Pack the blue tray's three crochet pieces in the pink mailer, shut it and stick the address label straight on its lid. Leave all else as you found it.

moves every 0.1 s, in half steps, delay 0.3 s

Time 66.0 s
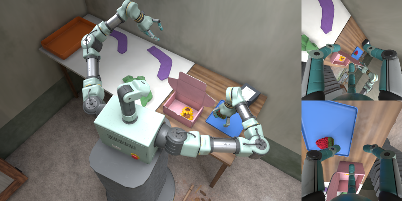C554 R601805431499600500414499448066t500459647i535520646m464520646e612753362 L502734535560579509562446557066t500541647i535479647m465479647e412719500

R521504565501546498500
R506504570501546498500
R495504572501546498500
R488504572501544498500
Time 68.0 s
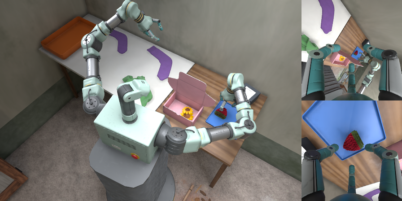C554 R610814461500600500401500516075t500455647i539523646m461523646e607761390 L502734535560579509562446557066t500541647i535479647m465479647e411719500

R497552498
R497540498
R497530498
R496516500
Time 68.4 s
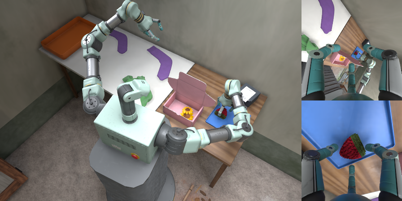C554 R609828461500600500401500512076t500454647i540523646m461523646e606769390 L502734535560579509562446557066t500541647i535479647m465479647e411719500

hold
hold
hold
hold
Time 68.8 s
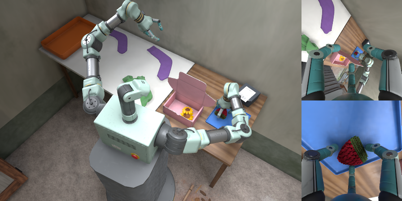C554 R609834461500600500401500512076t500454647i540523646m461523646e605772390 L502734535560579509562446557066t500541647i535479647m465479647e411719500

hold
Rt500508500i493496500m507496500
Rt500512500i490494500m510494500
Rt500512500i490494500m510494500
Rt500504500
Rt500509497i488493497m511493497
Rt500521492i474485489m525485489
